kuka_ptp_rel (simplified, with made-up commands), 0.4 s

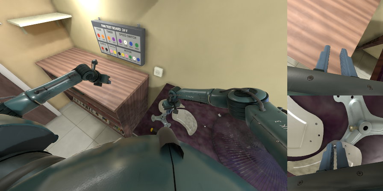R joints 74 9 -120 55 -84 55 -158, 523 -90 772, 0 0 -100, -44 90 0, 8. L joints 36 61 -42 102 47 -60 -145, 552 360 961, 61 0 -79, 0 -100 0, 23. Torso joints 470. Base. Head 11 49. Camera 106 16 1396, 65 13 -75, 20 -98 0

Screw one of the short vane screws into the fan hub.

R: PTP_REL {A1 -0.25, A2 -0.38, A3 -0.22, A4 -0.74, A5 0.34, A6 -0.24, A7 28.14}
R: GRIP(5.0)
L: PTP_REL {A1 0.04, A2 -0.06, A3 -0.01, A4 -0.09, A5 0.01, A6 -0.01, A7 -0.05}
